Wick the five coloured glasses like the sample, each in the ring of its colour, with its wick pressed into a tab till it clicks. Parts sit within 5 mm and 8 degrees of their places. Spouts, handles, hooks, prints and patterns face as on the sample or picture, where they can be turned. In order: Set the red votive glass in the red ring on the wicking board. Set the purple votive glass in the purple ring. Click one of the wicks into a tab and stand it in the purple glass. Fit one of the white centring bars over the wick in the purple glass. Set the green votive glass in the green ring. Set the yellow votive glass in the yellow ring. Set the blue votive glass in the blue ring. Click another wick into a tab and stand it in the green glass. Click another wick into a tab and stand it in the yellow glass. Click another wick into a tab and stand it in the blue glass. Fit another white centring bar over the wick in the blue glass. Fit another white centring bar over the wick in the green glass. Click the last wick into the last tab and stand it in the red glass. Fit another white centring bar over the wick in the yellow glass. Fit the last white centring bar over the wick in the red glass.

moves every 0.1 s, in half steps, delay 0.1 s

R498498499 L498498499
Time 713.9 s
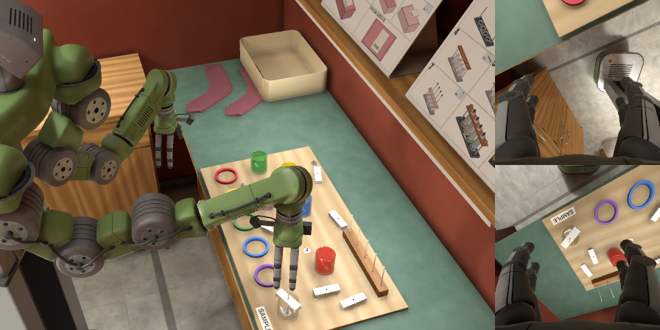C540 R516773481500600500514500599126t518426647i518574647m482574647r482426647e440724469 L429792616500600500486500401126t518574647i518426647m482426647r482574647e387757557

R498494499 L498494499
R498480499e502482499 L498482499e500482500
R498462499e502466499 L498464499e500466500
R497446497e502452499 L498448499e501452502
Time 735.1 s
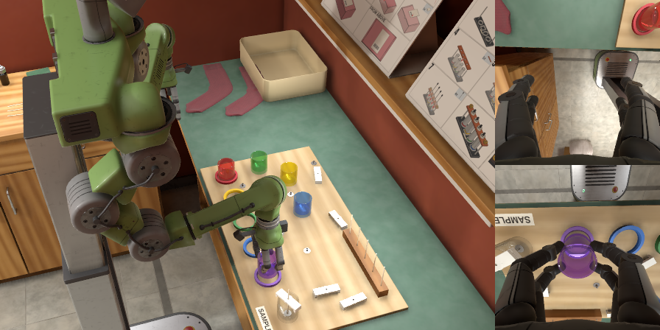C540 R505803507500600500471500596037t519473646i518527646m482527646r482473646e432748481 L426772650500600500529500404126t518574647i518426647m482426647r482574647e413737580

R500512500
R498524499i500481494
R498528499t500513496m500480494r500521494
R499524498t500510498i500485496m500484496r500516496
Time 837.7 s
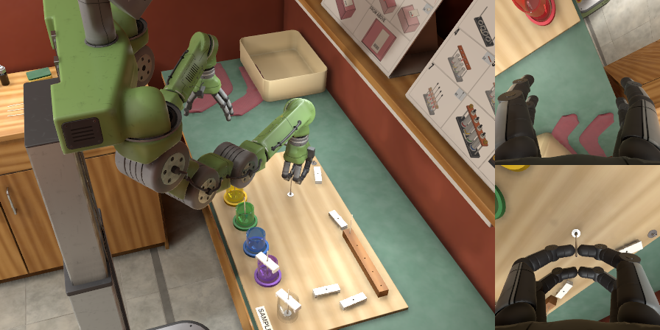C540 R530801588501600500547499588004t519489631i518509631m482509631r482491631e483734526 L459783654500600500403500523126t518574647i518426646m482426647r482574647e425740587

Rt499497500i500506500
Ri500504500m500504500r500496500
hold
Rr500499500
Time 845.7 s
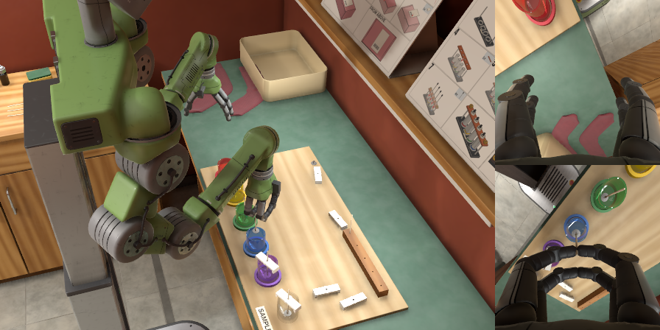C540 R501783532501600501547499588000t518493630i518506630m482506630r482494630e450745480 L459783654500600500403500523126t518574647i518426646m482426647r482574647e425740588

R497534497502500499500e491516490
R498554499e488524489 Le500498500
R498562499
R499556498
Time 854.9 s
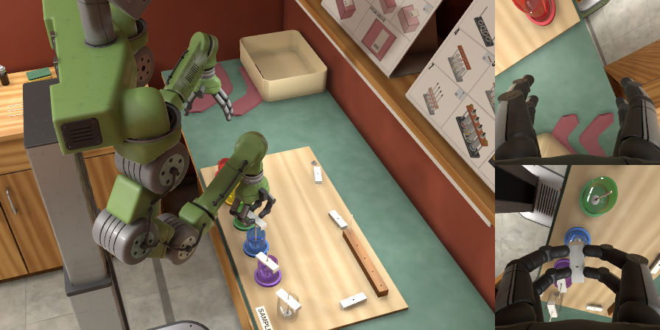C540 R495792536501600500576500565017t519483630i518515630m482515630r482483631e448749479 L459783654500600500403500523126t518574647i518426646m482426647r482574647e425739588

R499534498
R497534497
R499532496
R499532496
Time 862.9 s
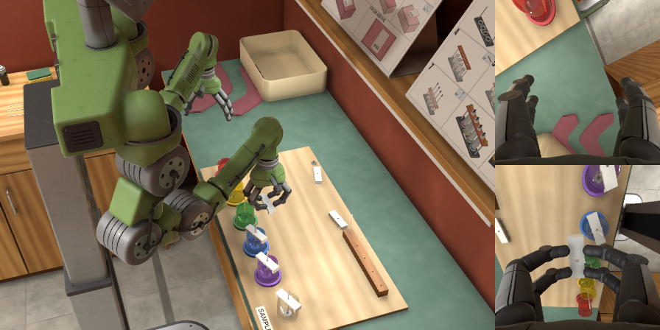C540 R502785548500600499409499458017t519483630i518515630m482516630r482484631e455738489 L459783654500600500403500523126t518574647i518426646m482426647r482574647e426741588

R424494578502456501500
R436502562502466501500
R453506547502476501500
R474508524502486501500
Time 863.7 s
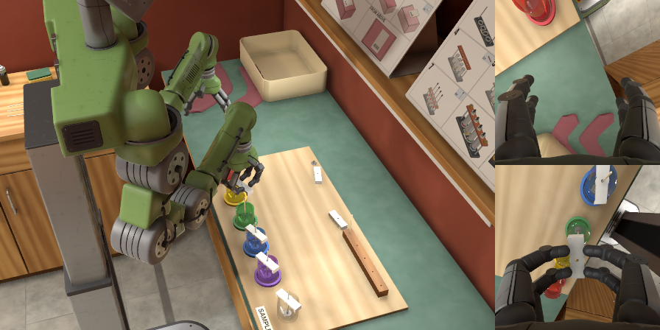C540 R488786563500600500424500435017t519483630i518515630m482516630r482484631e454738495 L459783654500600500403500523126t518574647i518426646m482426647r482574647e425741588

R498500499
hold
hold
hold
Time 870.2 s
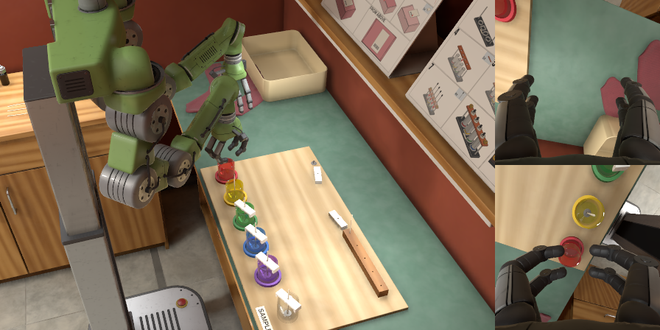C540 R476789605500600500424500435033t519475630i518524631m482524630r482476630e440740537 L480782677500600500447500585126t518574647i518426646m482426647r482574647e422738630

B500553501
B500548500
B500541500
B500533500
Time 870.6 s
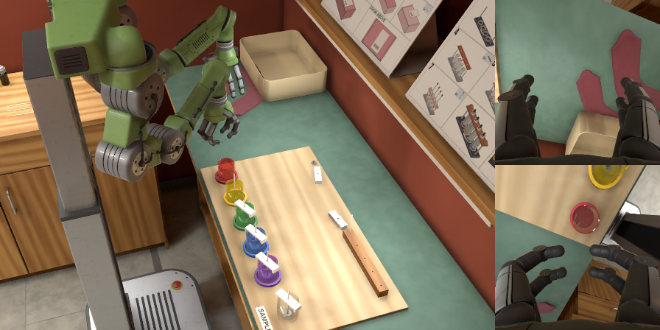C540 R469790627500600500424500435033t519475630i518524631m482524630r482476630e434740559 L473782699500600500447500585126t518574647i518426646m482426647r482574647e415738651

B500524501
B500515500
hold
hold
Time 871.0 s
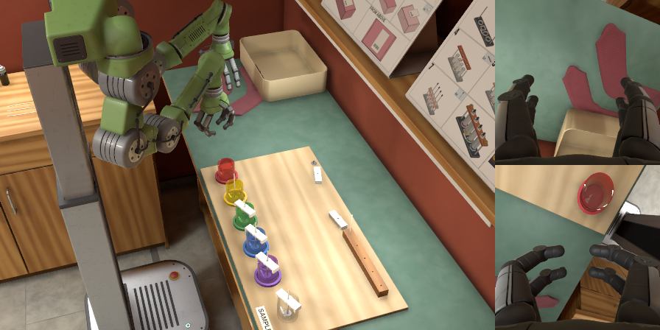C540 R466790638500600500424500435033t519475630i518524631m482524630r482476630e430741569 L470782709500600500447500585126t518574647i518426646m482426647r482574647e412738662

hold
hold
hold
hold
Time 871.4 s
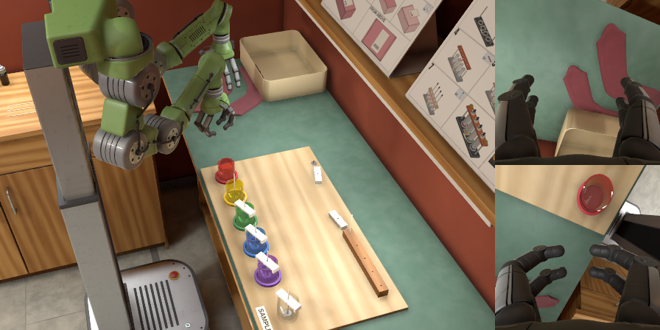C540 R466789636500600500424500435033t519475630i518524631m482524630r482476630e430740569 L470782708500600500447500585126t518574647i518426646m482426647r482574647e412738661

hold
hold
hold
hold
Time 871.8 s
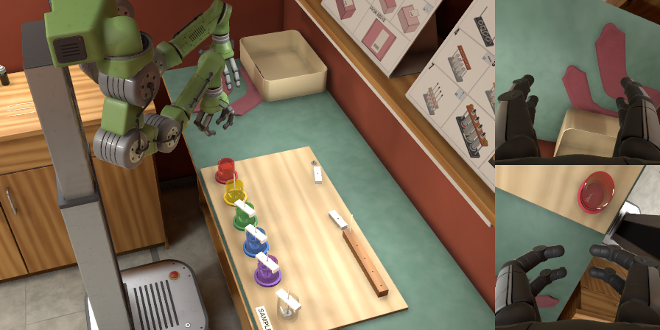C540 R466790637500600500424500435033t519475630i518524631m482524630r482476630e430740569 L470782709500600500447500585126t518574647i518426646m482426647r482574647e412738662

R515490481t500505500i500497500m500497500r500503500
R534482465t500506500i500495500m500495500r500505500
R555484445500498500500
R571490428t500503500i500495500m500495500r500505500e508498477
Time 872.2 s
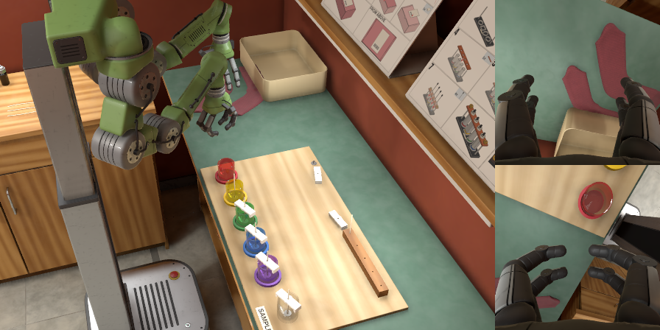C540 R470787633500600500424500435025t519480630i518521631m482521630r482479630e431739567 L470782709500600500447500585126t518574647i518426646m482426647r482574647e412738662

R581496419500498500500i500496500m500496500r500504500e511502478
R584500416500496500500t500502500e514500484
R584502416t500499500i500498499m500498499r500502499
R582504416t500502499i500495498m500495498r500505498
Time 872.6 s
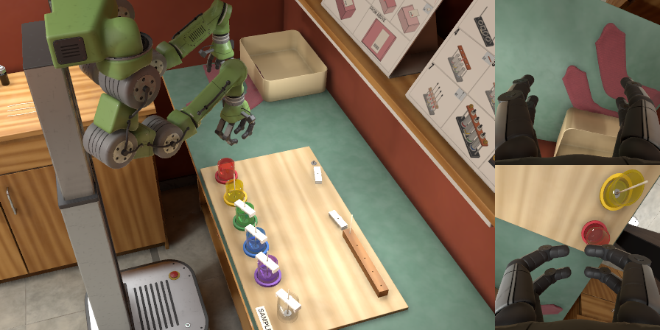C540 R487787617500600501426500433018t519483630i518517630m482517630r482483630e434739563 L470782709500600500447500585126t518574647i518426646m482426647r482574647e412738662

R583502418498498499500t500499500i500499500m500499500r500501500
R583502418498496499500t500502499i500496499m500496499r500504499
R583502418t500501501i500502501m500502501r500498501
R583504418499496498500m500502501r500498501
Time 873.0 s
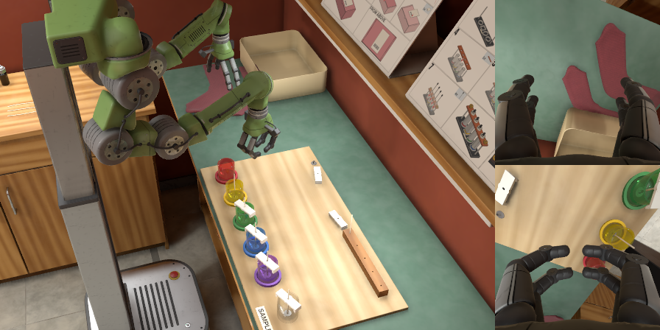C540 R502787602499600500427500432016t519483630i518514630m482514629r482485630e438738562 L470782709500600500447500585126t518574647i518426646m482426647r482574647e412738662

R583502418
R585502418
R585502418499498498500
R583502420499496498500
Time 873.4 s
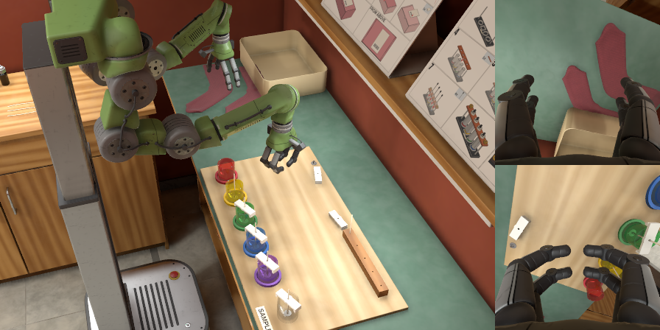C540 R519788585499600501428500431016t519484631i518516630m482516630r482484630e448737560 L470782709500600500447500585126t518574647i518426646m482426647r482574647e412738662

R583502418
R583502418499496498500
R585502418
R585502420
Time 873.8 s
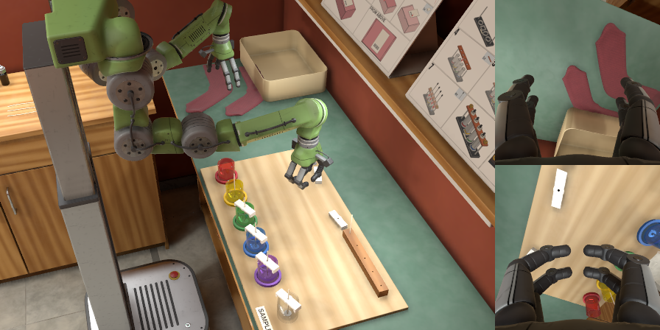C540 R539789567499600501430500429016t519484631i518516630m482516630r482484630e465733556 L470782709500600500447500585126t518574647i518426646m482426647r482574647e412738662

R583502420499498498500
R582504421
R574510429499498496500
R562518441499498496500
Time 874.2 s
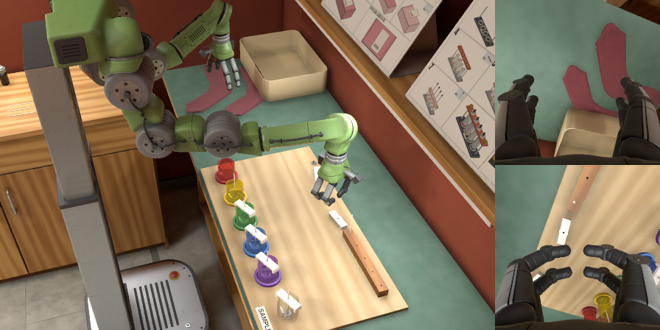C540 R556791550498600501431500428016t519484631i518516630m482516630r482484630e481727550 L470782709500600500447500585126t518574647i518426646m482426647r482574647e412738662

R540528464
R517534485
R502540499
R499536502
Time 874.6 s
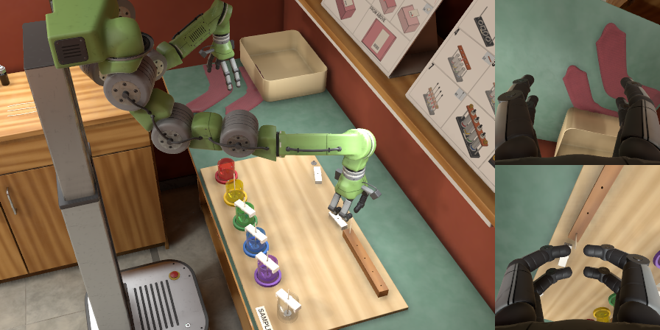C540 R563796543499600501431500427016t519484631i518516630m482516630r482484630e487725548 L470782708500600500447500585126t518574647i518426646m482426647r482574647e412738662

R499524502
R499512502
hold
hold
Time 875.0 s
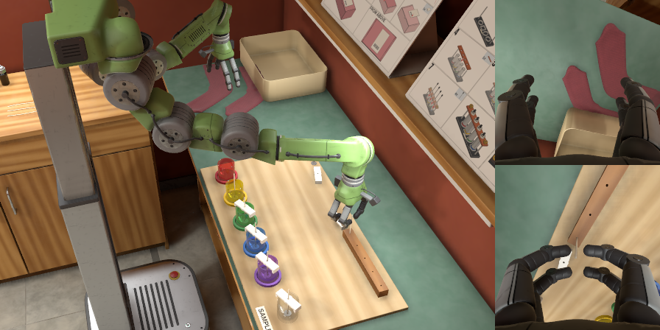C540 R564801544500600500431500427016t519484631i518516630m482516630r482484630e487727548 L470782709500600500447500585126t518574647i518426646m482426647r482574647e412738662

hold
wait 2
R496498501
R495496504
hold
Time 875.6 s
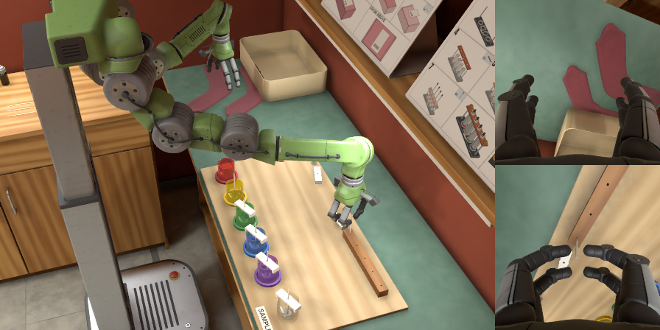C540 R563802544500600500431500427016t519484631i518516630m482516630r482484630e487728548 L470782708500600500447500585126t518574647i518426646m482426647r482574647e412738662

hold
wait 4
R496498501
R494498502
hold
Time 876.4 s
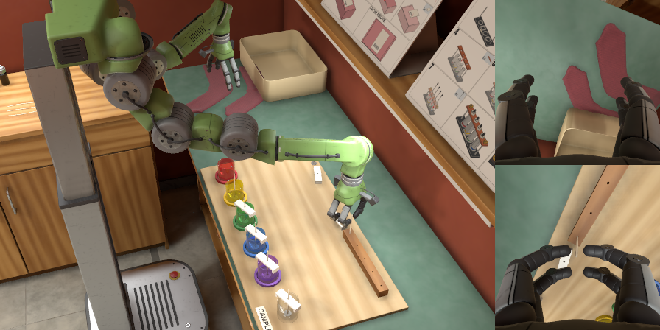C540 R563802544500600500431500427016t519484631i518516630m482516630r482484630e486728548 L470782708500600500447500585126t518574647i518426646m482426647r482574647e412738662

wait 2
Rt500505500i500495500m500495500r500505500
hold
Rt500505500m500495500r500505500
Rt500504500i500495500m500495500r500505500
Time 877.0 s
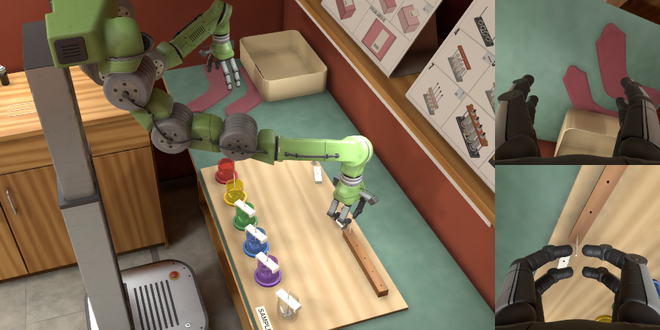C540 R563802544500600500431500427008t519488631i518512630m482512630r482487630e486728548 L470782708500600500447500585126t518574647i518426646m482426647r482574647e412738662

Ri500495500m500495500r500505500
Rt500503500m500495500r500505500
Rt500504500i500495500m500495500r500505500
Rt500501499i500498499m500498499r500502499
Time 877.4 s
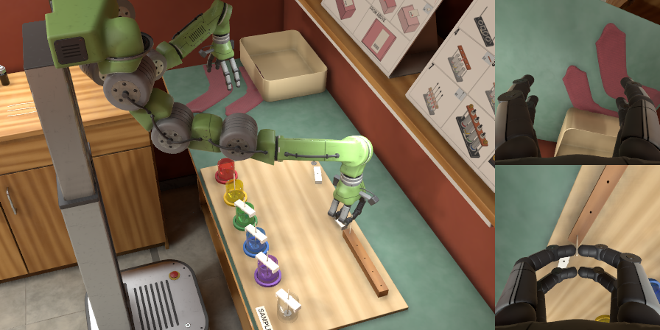C540 R563801544500600500431500427001t519491631i518508631m482508631r482492631e486728548 L470782708500600500447500585126t518574647i518426646m482426647r482574647e412738662

Rt500504496i500493495m500493495r500507495
Rt500507494i500488491m500489491r500511491
Rt500508494i500487491m500488491r500512491
Rt500508495i500487492m500487492r500513492
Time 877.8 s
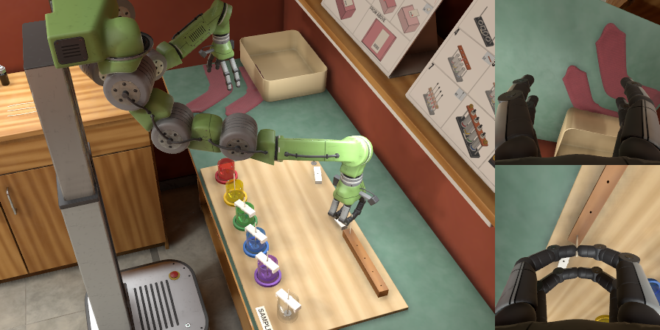C540 R563802544500600500431500427000t519493629i518507629m482506629r482494629e486728548 L470782708500600500447500585126t518574647i518426646m482426647r482574647e412738662

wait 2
R498480501
R498462501
R496448501
R495448505
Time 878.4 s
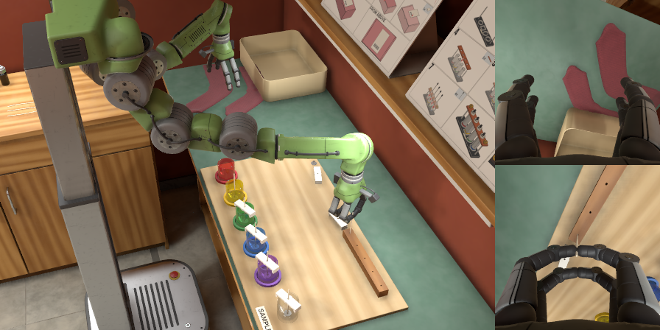C540 R563797544500600500431500427000t519493630i518507629m482506630r482494630e485726548 L470782708500600500447500585126t518574647i518426646m482426647r482574647e412738662

R491454527500496500500
R484468552
R477478579500494500500e485494535 Le502502501
R473486597500492500500
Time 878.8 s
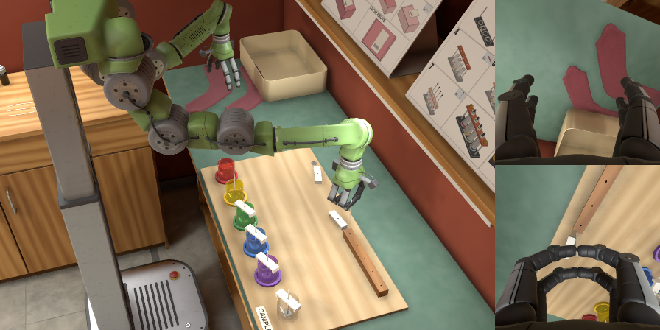C540 R562789550500600500433501426000t519493630i518507629m482506630r482494630e484725551 L470782708500600500447500585126t518574647i518426646m482426647r482574647e412738662

R469492604501490502500
R468496607501490502500
R472496606500490500500
R471498604500490500500
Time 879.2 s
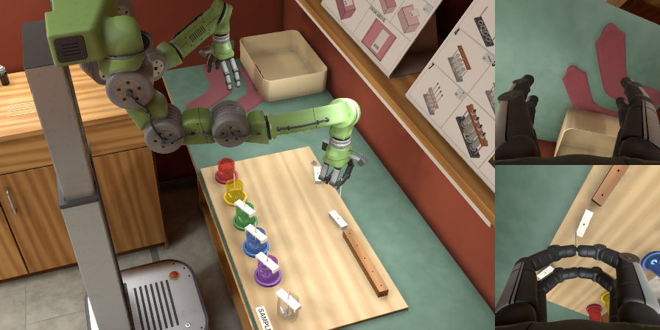C540 R556787570500600500437500422000t519493630i518507629m482506630r482494630e479725560 L470782709500600500447500585126t518574647i518426646m482426647r482574647e412739662

R471498604500490500500
R471498604500490500500
R472498606501490502500
R470498606502490501500
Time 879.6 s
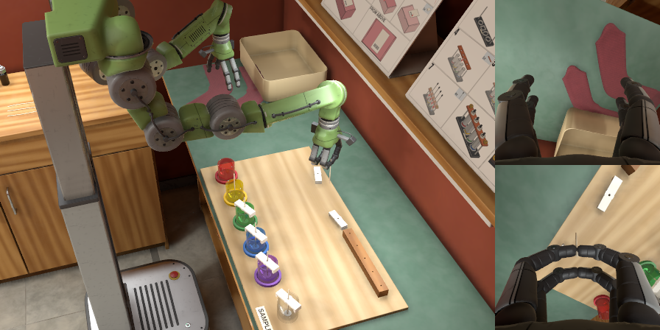C540 R550787595500600499444499417000t519493630i518507629m482506630r482494630e477726572 L470782709500600500447500585126t518574647i518426646m482426647r482574647e412739662

R471498604502492499500
R471500602502492499500
R473502601502492499500
R471506597500492500500
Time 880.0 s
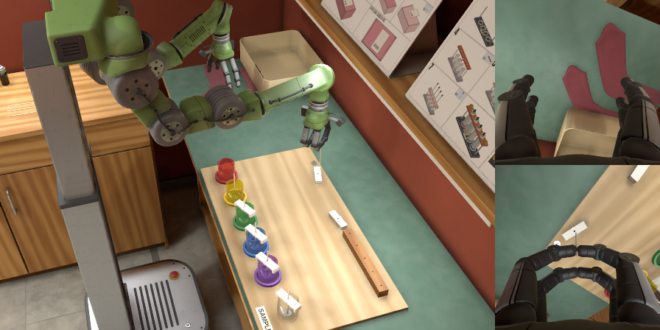C540 R545787614500600499448499414000t519493630i518507629m482506630r482494630e476725579 L470782709500600500447500585126t518574647i518426646m482426647r482574647e412739662

R478512577500494500500
R484516552502496499500
R491516526
R495508505
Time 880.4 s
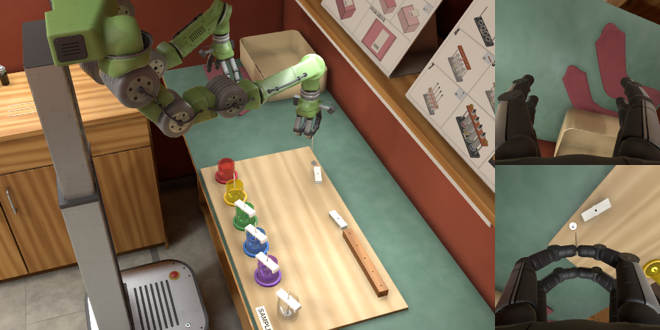C540 R541790631500600499452499412000t519493630i518507629m482506630r482494630e477724588 L470782709500600500447500585126t518574647i518426646m482426647r482574647e412739662

hold
R498500494
hold
hold
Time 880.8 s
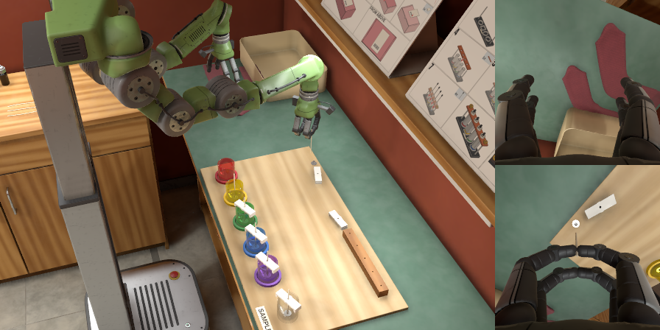C540 R541791632500600500452500412000t519493630i518507629m482506630r482494630e477724589 L470782709500600500447500585126t518574647i518426646m482426647r482574647e412739662

hold
hold
hold
R498498494
hold
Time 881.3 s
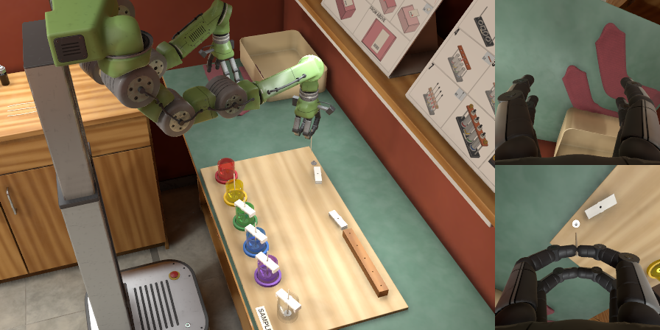C540 R541791632500600500452500412000t519493630i518507629m482506630r482494630e477724589 L470782709500600500447500585126t518574647i518426646m482426647r482574647e412739662

hold
hold
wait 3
R505506495
R512516492
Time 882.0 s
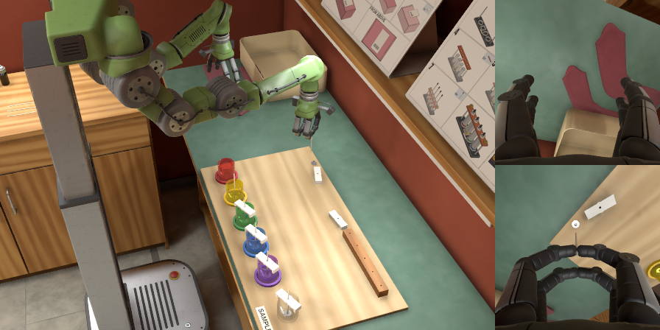C540 R541792631500600500452500412000t519493630i518507629m482506630r482494630e477724589 L470782709500600500447500585126t518574647i518426646m482426647r482574647e412739662

R516522491501498502500
R512524492
R507522494501500502500
R501520496
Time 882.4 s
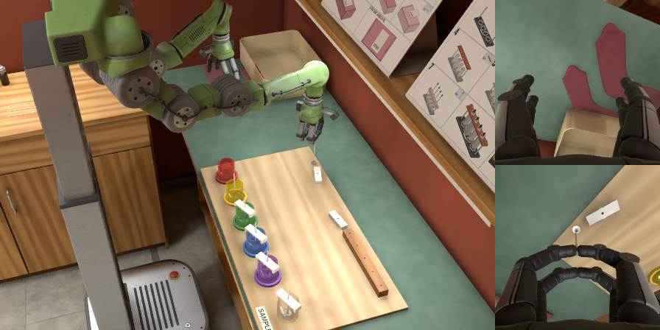C540 R544796630498600500453499412000t519493630i518507629m482506630r482494630e480723589 L470782709500600500447500585126t518574647i518426646m482426647r482574647e412739662

R499514498500500500500
R497514497
hold
hold
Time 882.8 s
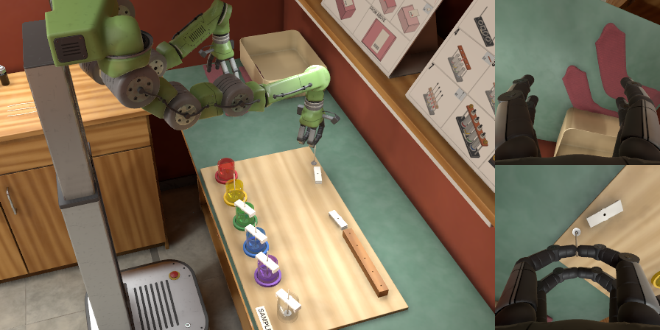C540 R544800630498600500453499412000t519493630i518507629m482506630r482494630e481723590 L470782709500600500447500585126t518574647i518426646m482426647r482574647e412739662

hold
hold
R498502499
R498506499
R497510497
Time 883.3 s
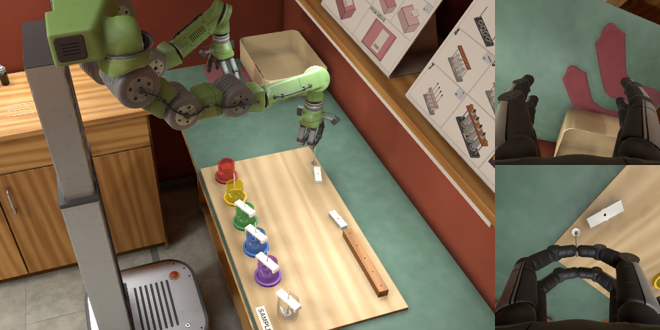C540 R544800630498600500453499412000t519493630i518507629m482506630r482494630e481724589 L470782709500600500447500585126t518574647i518426646m482426647r482574647e412739662

R497508497t499508496i501486491
R499504496
hold
R497502497
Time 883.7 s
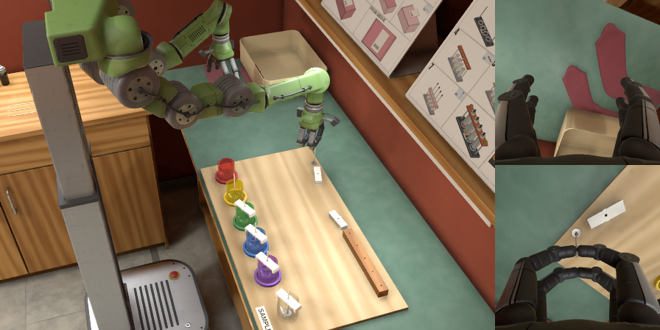C540 R545802630498600500453499412000t518493630i518507629m482506630r482494630e481724590 L470782709500600500447500585126t518574647i518426646m482426647r482574647e412739662

hold
hold
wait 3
R497490497
R495476497
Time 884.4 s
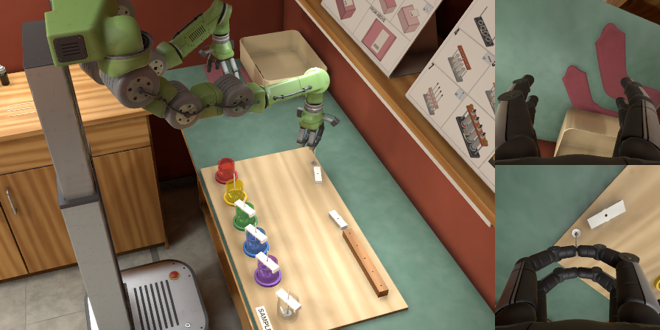C540 R545802630498600500453499412000t518493630i518507629m482506630r482494630e481724590 L470782709500600500447500585126t518574647i518426646m482426647r482574647e412739662

R491456496
R479442493
R453436486
R424438480
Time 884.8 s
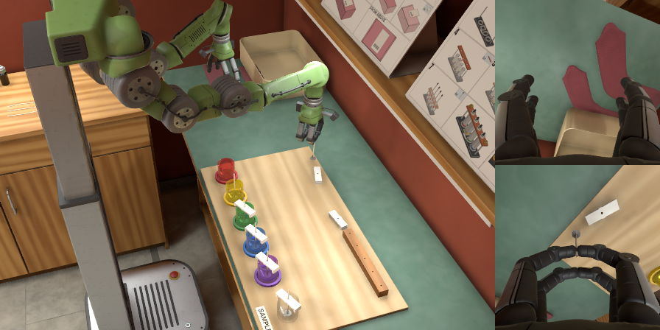C540 R543794630498600500453499412000t518493630i518506629m482506630r482494630e479724588 L470782709500600500447500585126t518574647i518426646m482426647r482574647e412739662

R400452476
R391466475
R385480474
R385486474
